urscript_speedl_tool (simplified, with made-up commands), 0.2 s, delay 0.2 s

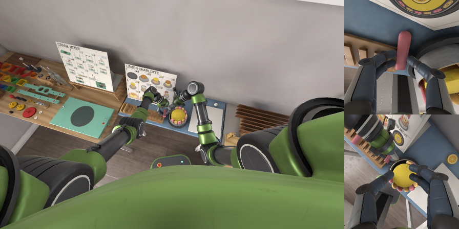R 25 724 413, -19 94 29, 83 0 56, 32, tips 0 -25 145, 12 24 146, -12 24 147. L -63 902 427, 8 96 -27, 100 -8 0, 22, tips 0 20 145, 12 -18 147, -12 -19 146. Base. Camera 933, 0 91 42, 100 0 0

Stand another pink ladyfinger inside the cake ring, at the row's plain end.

right: speedl(in_tool([0.000, 0.000, 0.000, 0.00, 0.00, 0.00]), a=5)
right: rq_move(192)
right: set_thumb([0.000, 0.000, 0.000])
right: set_index([0.000, 0.000, 0.000])
right: set_middle([0.000, 0.000, 0.000])
left: speedl(in_tool([0.032, 0.001, -0.008, 0.23, 0.14, 0.02]), a=5)
left: rq_move(201)
left: set_thumb([0.000, 0.005, 0.000])
left: set_index([0.000, 0.000, 0.000])
left: set_middle([0.000, 0.000, 0.000])
set_base([0.000, 0.000, 0.00])
